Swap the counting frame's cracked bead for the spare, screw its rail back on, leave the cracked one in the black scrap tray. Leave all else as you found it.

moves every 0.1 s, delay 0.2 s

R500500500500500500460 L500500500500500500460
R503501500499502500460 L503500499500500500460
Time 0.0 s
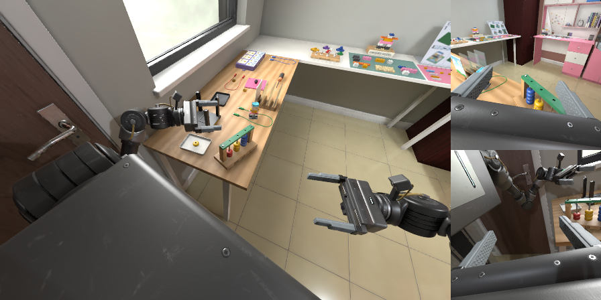C552 R552594287403507521522504597110e627610211 L492594367599507515514519403110e404627313

R508504501498505499460 L509499498500500501460
R518509502496511498460 L520498497499500503460
R528516504493518496460 L532497496498499504463
R539522506490525495472 L545497495497498506500e517493527
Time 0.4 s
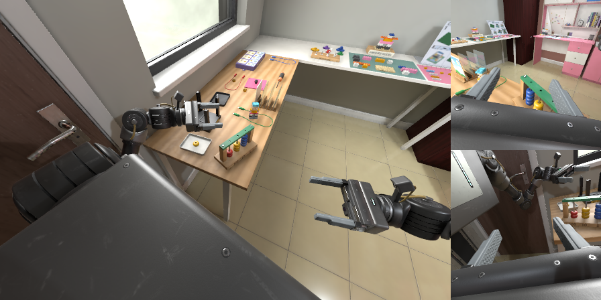C552 R554595287404508525526506596083e627610210 L495594367598508515514519403079e405627313

R548526506488529494500 L554496494496498508500e521487537
R553528506487532493500 L559496494495498511500e531481548
R555529506486533493500 L560497495494498513500e537472555
R555529506486533493500 L557498497493497514500e533459560
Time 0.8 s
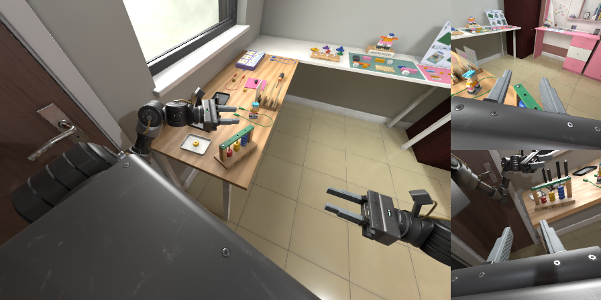C552 R570603289418520554557515581048e629609194 L513592365597517517514516402049e412624323

R556529505486534493500 L552499499493496515500e530446561
R556529503486533493500 L544501501492496516500e531442556
R557529502486534493500 L538502503492497516500e536440548
R557529501487533493500 L532503504492497516500e539445538
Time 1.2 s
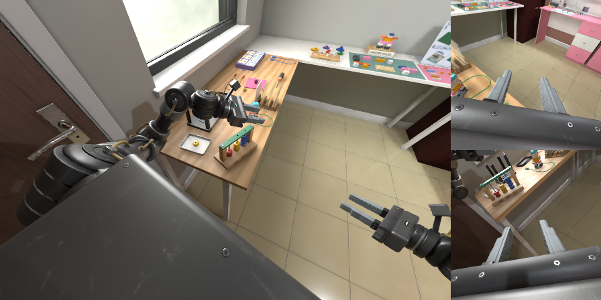C552 R592615291451539578587521544048e629606179 L535592364591537518515510402049e425610345

R557529501487533493500 L529502504492497516500e543448530
R557529500486533493500 L526501504493497515500e542453523
R556529499486533493500 L522501503494497513500e538458516
R553527498486532493500 L517502503496498510500e527466511
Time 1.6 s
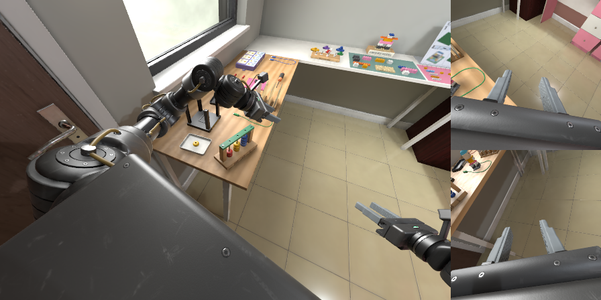C552 R614626291492556582599516498048e629604175 L547593365580557516518503402049e441589361

R546524497488528493500 L511501502497499507500e519476506
R535517498491522494500 L505500501498499504500e510487503
R524512499493515496500 L502499500e503493502
R513506500496508498500 Le500498501
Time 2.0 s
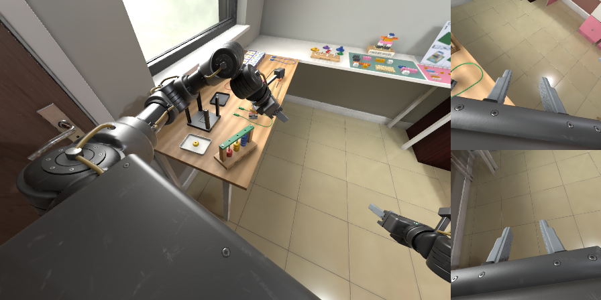C552 R634636290528568567591504458048e630606183 L554594366572568515520500402049e452576366

hold
R500501500499501500500
hold
hold
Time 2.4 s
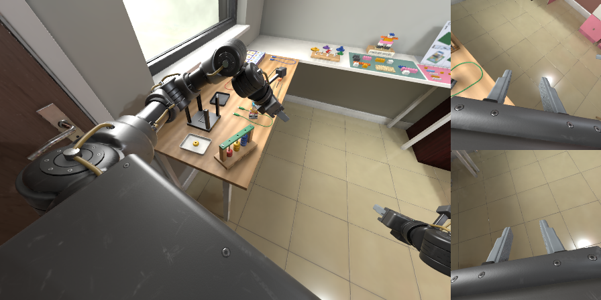C552 R639638290536571561586500449048e630606188 L554593366572568515521500402049e453574366

hold
R500498500e499498498 L500498500e500498500
R500494500e499494498 L500494500e500494500
R500489500e499489499 L500488500e500489500
R500484500e500485499 L499484499e500485500
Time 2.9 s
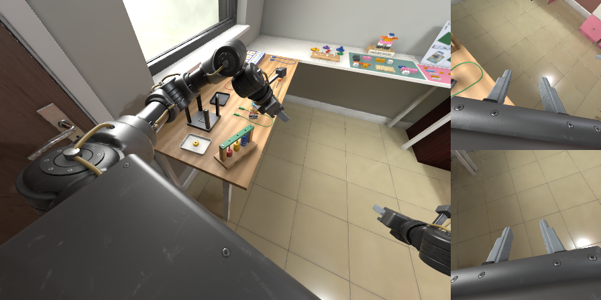C552 R639639290537571560586500448048e630606189 L554593366571568515521500402049e453574366

R500480500e500480499 L499480500e499480500
R500476500e500476499 L500477500e499476500
R500473500e501474500 L500473500e500473501
R500469499e503471503 L500469499e502471501
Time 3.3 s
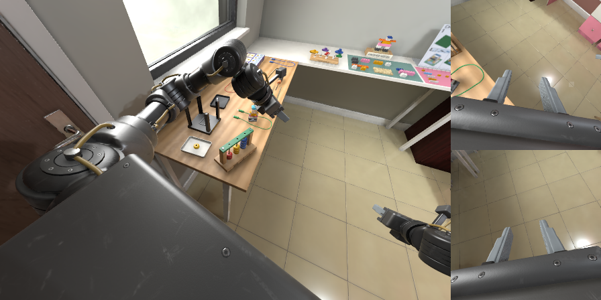C552 R639639290537571560586500448048e630606189 L554593366572568515521500402049e453574366

R500470500e503472503 L500470500e501472501
R499472500e502474502 L500473500e501474501
R499476500e500476500 L500476500e500476500
R500476500e500476499 L500476500e500476500
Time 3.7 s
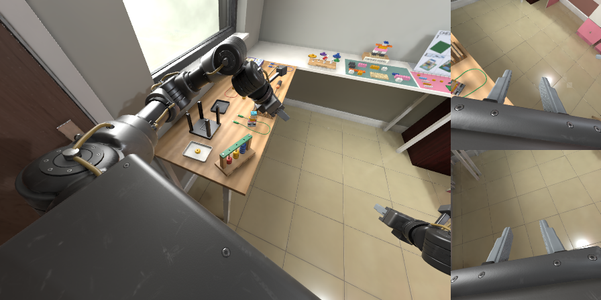C552 R639637290537571560586500448048e631605190 L554592366572568515521500402049e453573367

R500476500e500476499 L500476500e500476500
R500475500e500476499 L500475500e500475500
R500475500e500476499 L500475500e500475500
R500475500e500476500 L499475500e500475500
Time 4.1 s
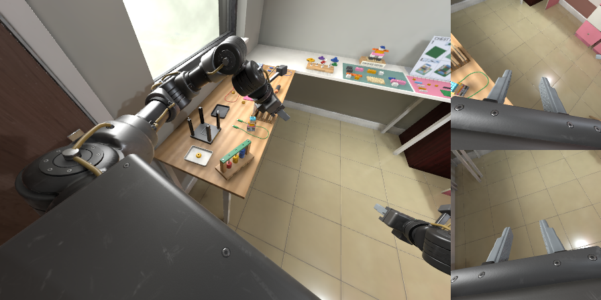C552 R639637290537571560586500448048e631605190 L554592366572568515521500402049e453573367

R499476500e500476499 L499476499e499476500
R499476500e500476499 L500476500e500476500
R500476500e500475499 L500475500e500476500
R500474500e500475500 L500475500e500475500
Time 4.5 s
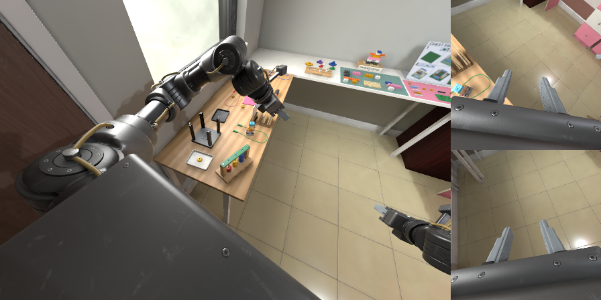C552 R639637290537571560586500448048e631605190 L554592366572568515521500402049e453573367

R500474500e500475500 L500474499e500474500
R500475500e500476499 L500475500e500475500
R500476500e500476499 L500476500e500476500
R500475500e501475500 L500475500e500475500
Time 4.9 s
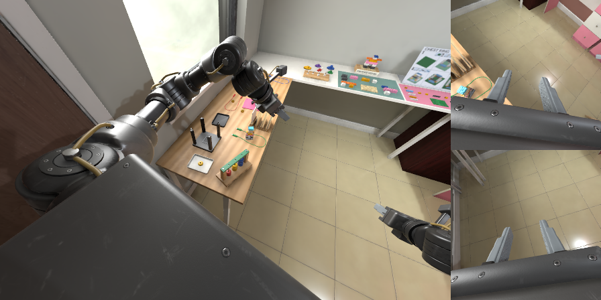C552 R639637290537571560586500448048e631605190 L554592366572568515521500402049e453573367

R500475500e501475499 L500475500e500475500
R500475500e500476499 L500475500e500475500
R500476499e499476499 L499476500e499476500
R499475500e500476499 L500476500e500476500
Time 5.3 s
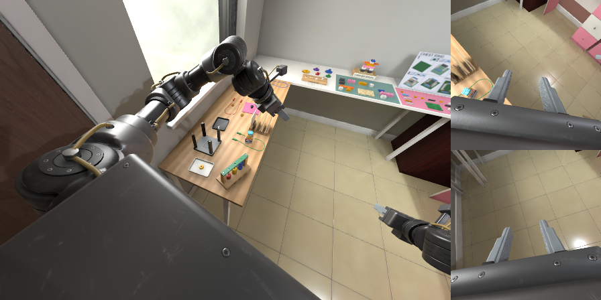C552 R639637290537571560586500448048e631605190 L554592366572568515521500402049e453573367

R500475500e500475499 L500475500e500475500
R500474500e500475500 L500474500e500475500
R500476500e500476499 L500476500e499476500
R499480500e498479497 L500480499e499479499
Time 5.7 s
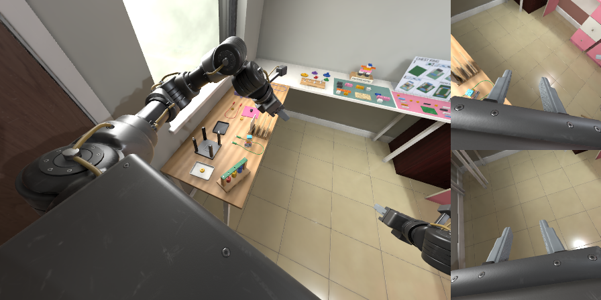C552 R639637290537571560586500448048e631605190 L554592366572568515521500402049e453573366

R500484500e497482496 L500484500e499483499
R500489500e498488497 L499489500e499488499
R500493500 L499494500
L500497500
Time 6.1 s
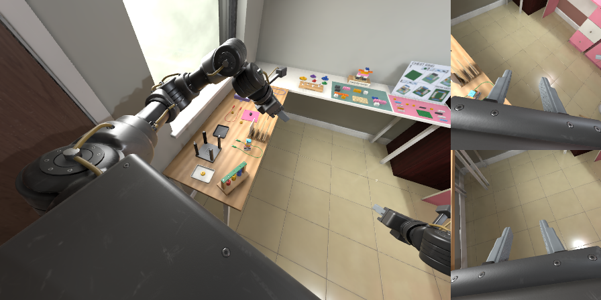C552 R639639290536571560586500448048e630606189 L554593366572568515521500402049e453574366

hold
hold
hold
hold
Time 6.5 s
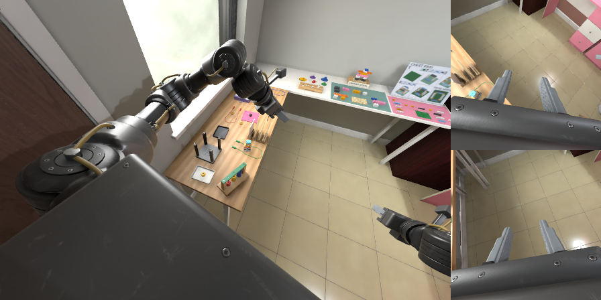C552 R639639290537571560586500448048e630606189 L554594366572568515521500402049e453574366

B500500498
B502500492
B504500483
B507500473
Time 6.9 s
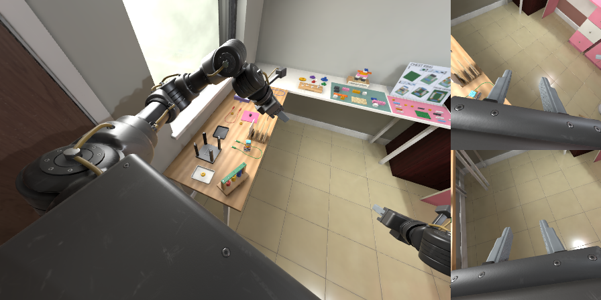C552 R639639290537571560586500448048e630606189 L554593366572568515521500402049e453574366

R502501499 B509500464
L503500499 B511500455
R502500499 B512499447
B514499440
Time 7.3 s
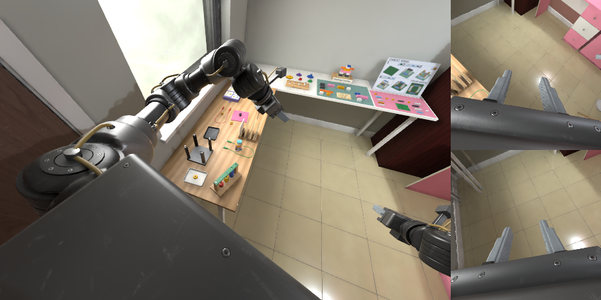C552 R639639290537571560586500448048e631606191 L554593366572568515521500402049e450574365

R501499498 B516499434
L501500500500501500500 B518499429
L501500500 B518499424
B519499421
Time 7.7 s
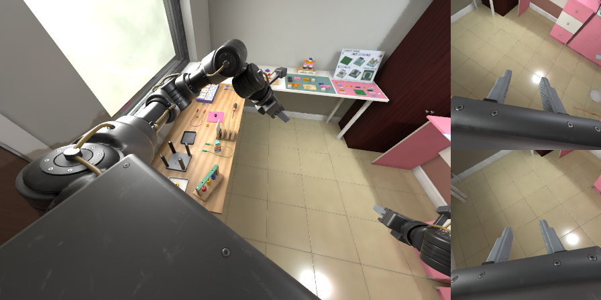C552 R639638289537571560586500448048e631606192 L554593366572568515521500402049e449574364

R500500499 B520498417
L501499498 B520498416
B520498417
B520498418
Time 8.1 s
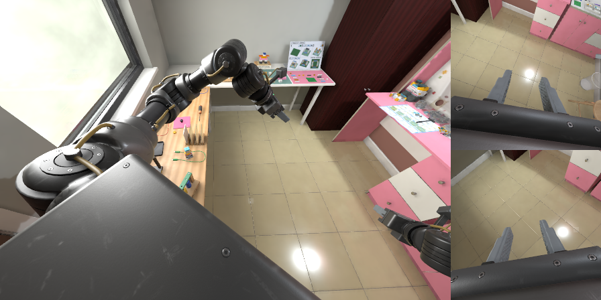C552 R639639289537571560586500448048e631606192 L554593366572568514520500402049e448574364

L499499500 B520498420
B518498425
B517499429
B516499433
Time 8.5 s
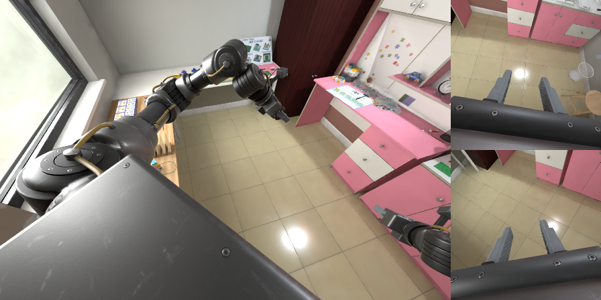C552 R639639289536571560586500448048e630606191 L554594366572568514520500402049e449574364

B515499440
R499500500 B513499446
R499500501 L499500500 B511499454
B509499463
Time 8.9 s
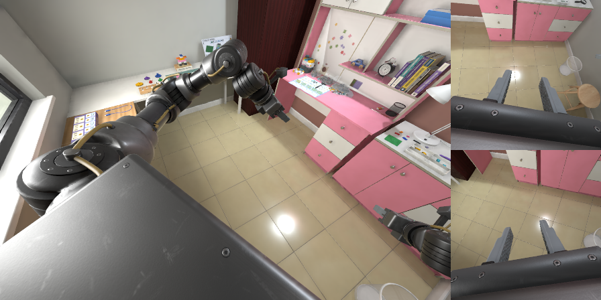C552 R639639289536571560586500448048e630606190 L554593366572568514520500402049e450574365

L497499500 B507499472
B504499481
R499499501 B502499490
R499499501 L498500500500499500500 B502499499
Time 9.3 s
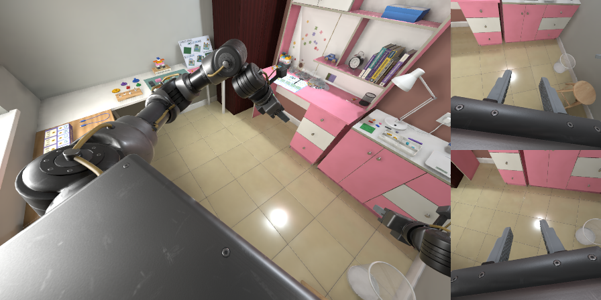C552 R639639289536571560586500448048e630606189 L554593366572568514520500402049e452574366

R499499501 L498500500 B504499507
B508499514
B512500522
R500501502 L500501503 B516500530
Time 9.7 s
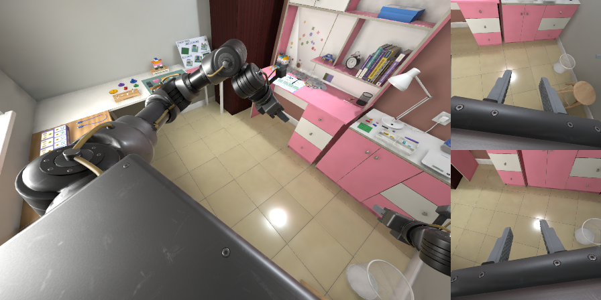C551 R639638290537571560586500448048e630606188 L554593366571568515521500402049e454574367

R500501503 B520500536
B524500542
B527501549
R500500501 B530501556
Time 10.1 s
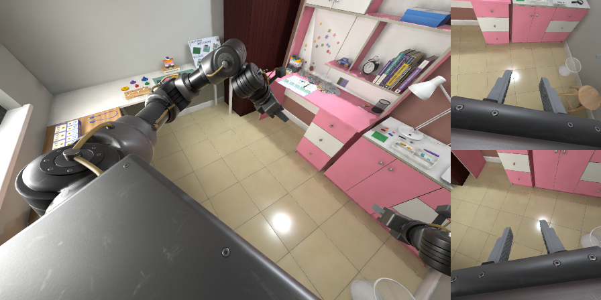C552 R639639290537571560586500448048e629606186 L554593366571568515521500402049e454574366

L499500501 B534502562
R499500502 B537502567
B539503571
R499500502 B542503575
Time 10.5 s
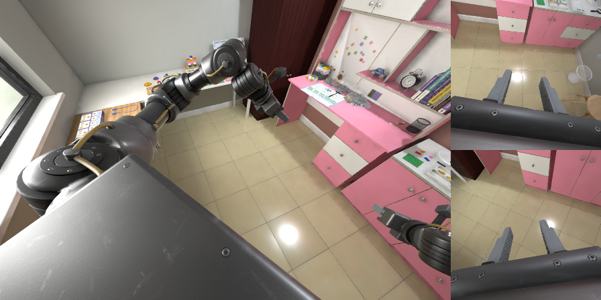C551 R639639290536571560586500448048e628606185 L554593366571568515521500402049e455574366

L498500501 B544504577
B547504581
B549504583
B550505584
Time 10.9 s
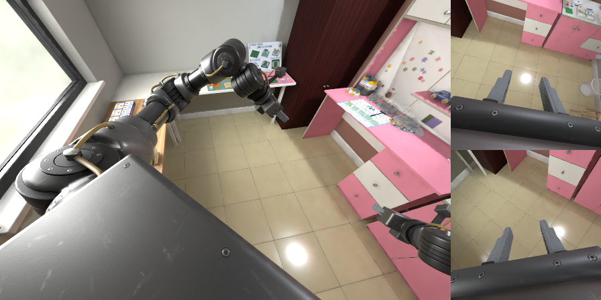C552 R638639291536571560586500448048e627607184 L553593366571568515521500402049e455574366

B551505588
B551505586
B553505586
B553505587
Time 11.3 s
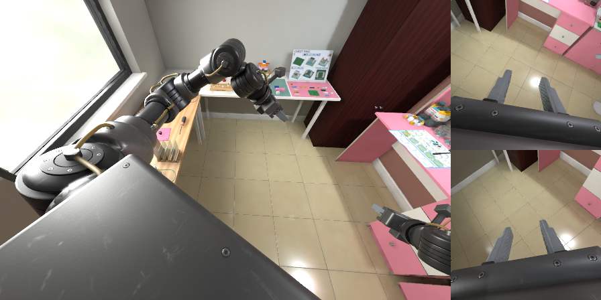C552 R638639290536571560586500448048e627606183 L553593366571568515521500402049e454574365

B552505585
B552505585
B552505585
B550505582
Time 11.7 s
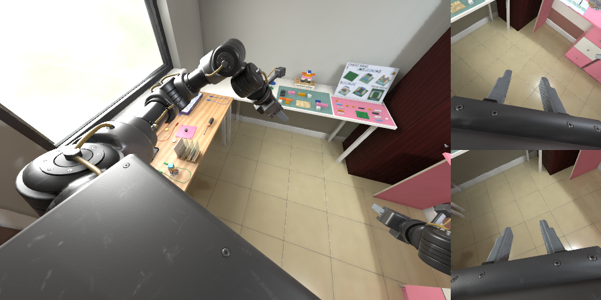C552 R638639290536571560586500448048e627606183 L553593366571568515521500402049e455574365

B549505579
B547505576
B545504573
B544504570
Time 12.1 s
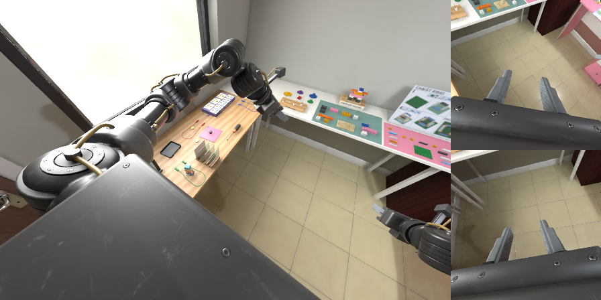C552 R638639290536571560586500448048e627606183 L553593366571568515521500402049e455574365

B542504566
B539504563
L499500500 B536503557
B532503549
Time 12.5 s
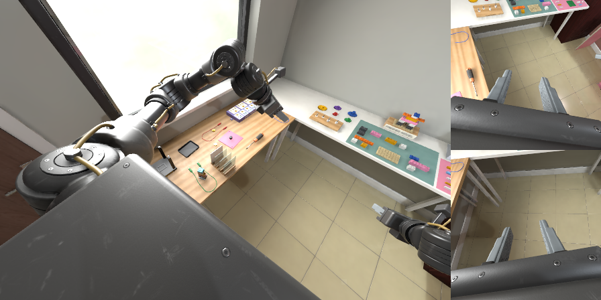C552 R638639290536571560586500448048e628606184 L553593366571568515521500402049e454574366

B529503544
L500498497 B525502539
R500499498 B522502530
L501499498 B519502525
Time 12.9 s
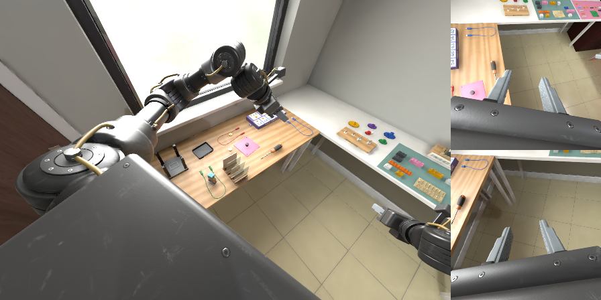C552 R638639290536571560586500448048e629606186 L553593366571568515521500402049e454574365

B515502521
R500499498 B511501514
L500499498 B507501509
B503501504
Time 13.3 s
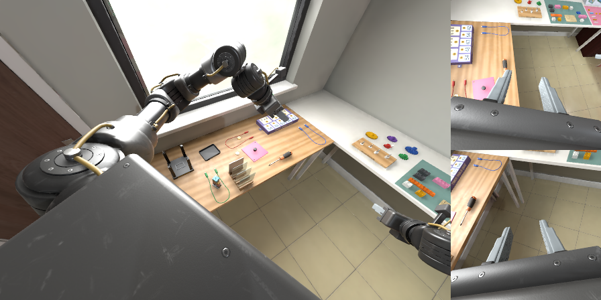C552 R639639290536571560586500448048e629606188 L554593366571568515521500402049e453574365

B500501506
R500500498 B499501512
B499501522
L498501502 B500501530
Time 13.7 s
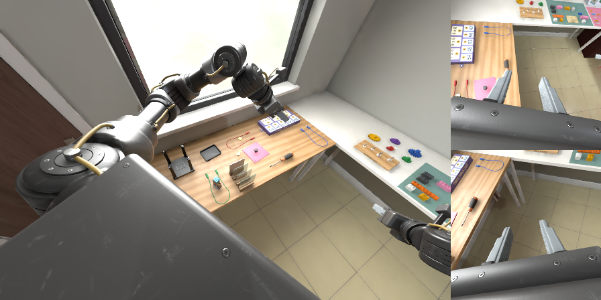C552 R639639290537571560586500448048e630606189 L554593366571568515521500402049e453574367

R498499503 B500501538
L498501502 B500501544
B500501551
L499499499 B500501557
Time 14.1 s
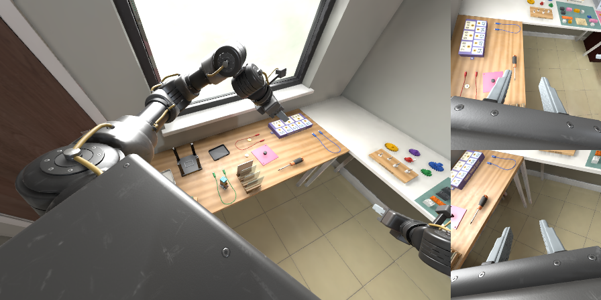C552 R639639290536571560586500448048e630606187 L554594366571568515521500402049e455574367

R499500500 B500501563
B499501569
L498500501 B499501573
B499501578
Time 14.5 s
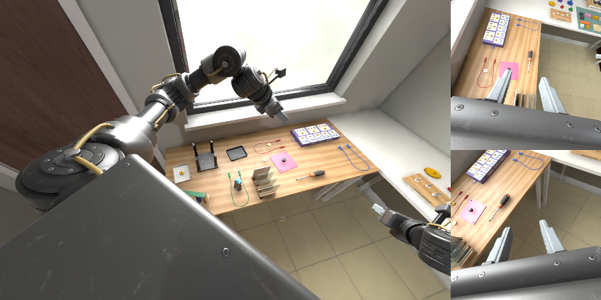C552 R638639290536571560586500448048e629606186 L553593366571568515521500402049e456574368

R499499500 B500501582
B499501584
B499502585
L499500500 B499502584
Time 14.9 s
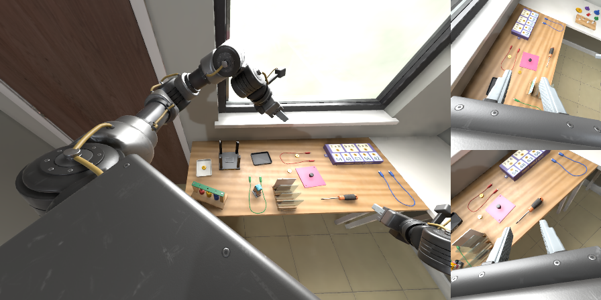C552 R638639290537571560586500448048e629606185 L553593366571568515521500402049e457574367

B499502585
B498502582
B498502581
B498502580
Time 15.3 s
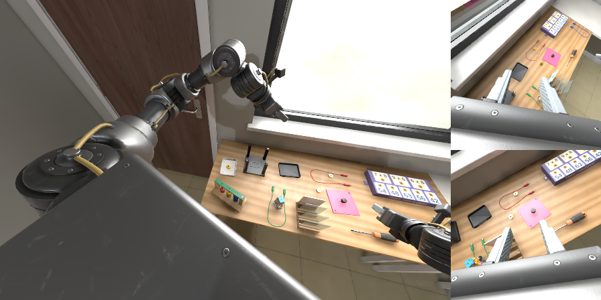C552 R638639290537571560586500448048e629606185 L553594366571568515521500402049e456574367

B498502575
B498502570
B498502565
L501499499 B498502560
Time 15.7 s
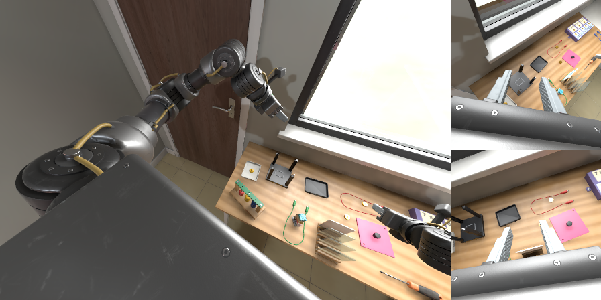C552 R638639290537571560586500448048e629606186 L553593366572568515521500402049e456574367

B498503553
L501499499 B499503546
R501500499 L501500499 B499503539
R501500499 B499503531
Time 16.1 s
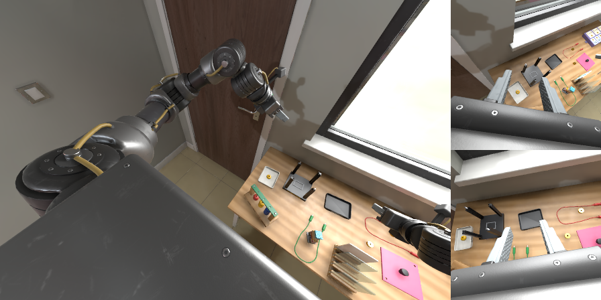C552 R638639290537571560586500448048e630606187 L553593366572568515521500402049e455574367

R501500498 L501500499 B499503521
B499503514
R501500498 L502500498
hold
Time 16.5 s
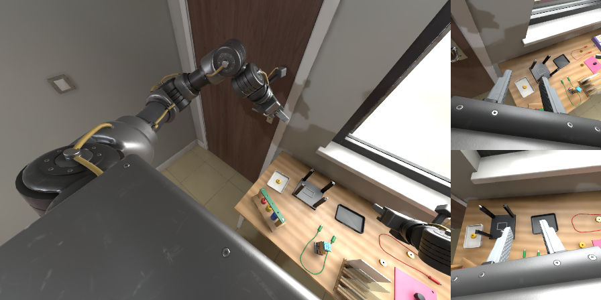C552 R639639290537571560586500448048e630606188 L554593366572568515521500402049e453574366

hold
hold
hold
hold
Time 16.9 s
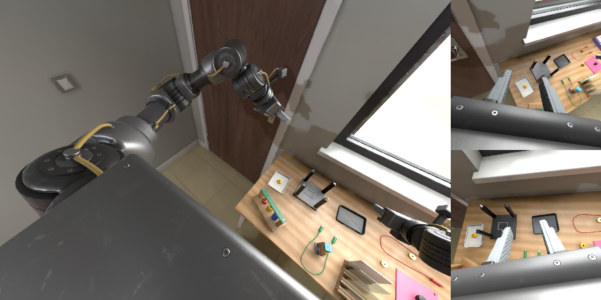C552 R639639290537571560586500448048e630606189 L554593366571568515521500402049e453574366

L499499500
hold
hold
hold
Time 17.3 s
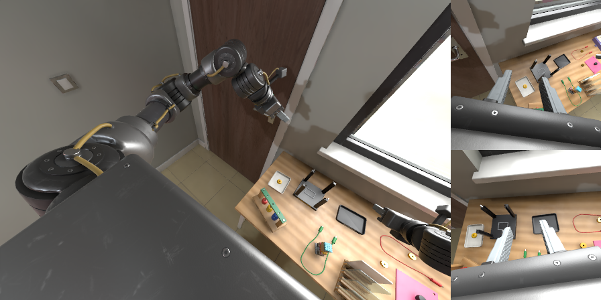C552 R639639290537571560586500448048e630606189 L554593366571568515521500402049e453574366

R500500499 B500500500
R502503495500502500500
R506507488500506500500
R513514476500511500500
R519520464500516500500
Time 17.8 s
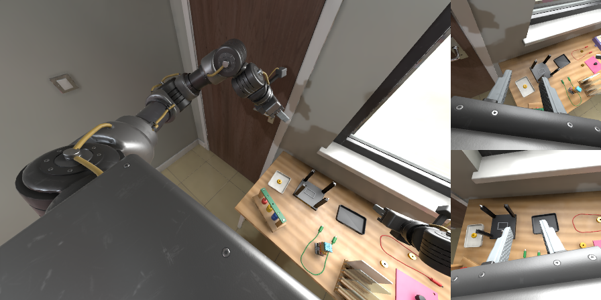C552 R639639289537571560585500448048e630606188 L554593366571568515521500402049e453574366

R524526453500521500500
R527529447500524500500
R528531443500526501500
R528531443500526501500
